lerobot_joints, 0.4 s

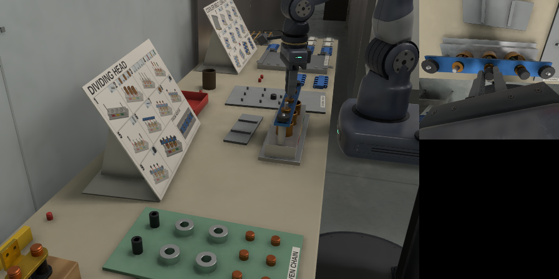R joints -29 10 114 0 56 9, 322 144 149, 0 0 -100, 34 -94 0, 20. Torso joints 548. Base. Camera 229 1251 551, 25 -85 -46, -96 -28 -1
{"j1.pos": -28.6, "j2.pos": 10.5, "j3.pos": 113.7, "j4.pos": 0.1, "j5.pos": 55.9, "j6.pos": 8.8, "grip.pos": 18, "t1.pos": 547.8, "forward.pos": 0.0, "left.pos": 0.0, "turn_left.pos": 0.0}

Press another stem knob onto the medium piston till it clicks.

{"j1.pos": -28.5, "j2.pos": 11.4, "j3.pos": 114.3, "j4.pos": 0.0, "j5.pos": 54.3, "j6.pos": 8.8, "grip.pos": 27, "t1.pos": 548.2, "forward.pos": 0.0, "left.pos": -0.1, "turn_left.pos": 0.0}
